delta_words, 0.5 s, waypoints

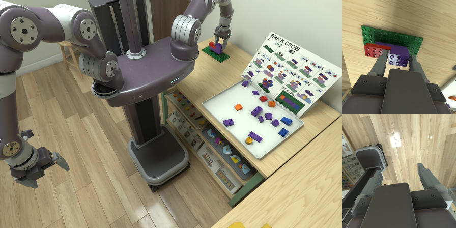R -418 629 221, 0 100 0, -83 0 -55, 94. L 329 786 1182, 0 100 0, 64 0 -77, 58. Base. Camera 866, -1 80 60, 100 2 0

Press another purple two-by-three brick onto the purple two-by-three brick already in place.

R right 0 L right 1 up 29 near 20 tipaway 0 open 1 B500500499
